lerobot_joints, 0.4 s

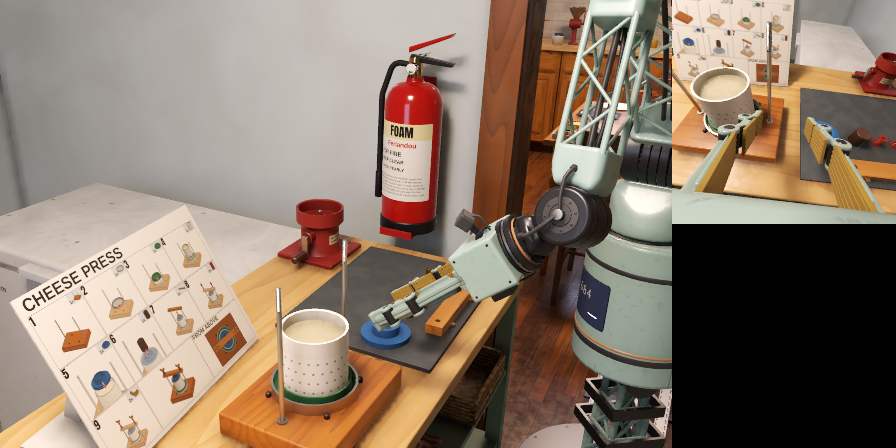R joints -46 39 121 -81 52 -25, 689 312 1027, 63 -46 -63, -60 -80 -2, 80. Torso joints 155. Base. Camera 938 1283 1582, -14 -92 -38, -99 15 1
{"j1.pos": -46.3, "j2.pos": 38.6, "j3.pos": 120.8, "j4.pos": -80.6, "j5.pos": 51.5, "j6.pos": -25.3, "grip.pos": 45, "t1.pos": 155.5, "forward.pos": 0.0, "left.pos": 0.0, "turn_left.pos": 0.0}

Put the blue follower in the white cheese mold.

{"j1.pos": -43.1, "j2.pos": 41.1, "j3.pos": 130.0, "j4.pos": -92.0, "j5.pos": 51.3, "j6.pos": -11.4, "grip.pos": 43, "t1.pos": 155.5, "forward.pos": 0.0, "left.pos": 0.0, "turn_left.pos": 0.0}
